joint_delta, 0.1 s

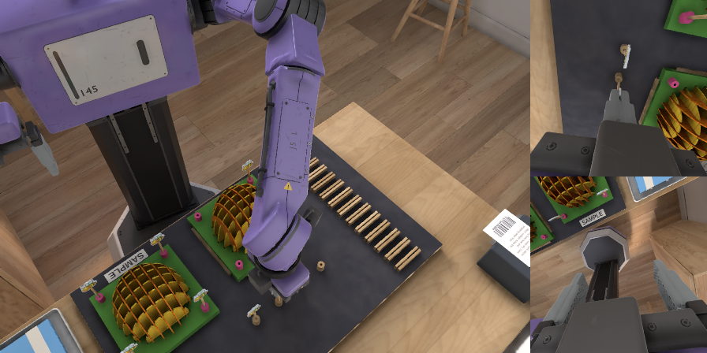R joints 153 59 60 127 91 116 -157, 340 -199 302, 0 0 -100, 0 -100 0, 94. L joints 118 7 39 65 -19 -82 -19, 609 112 113, -1 4 -100, -97 -23 1, 1. Torso joints 764. Base. Camera 847 -24 847, -51 24 -82, 44 90 -1

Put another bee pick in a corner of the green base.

R501501500501500500500500 L558509507533533462523499 B500500500
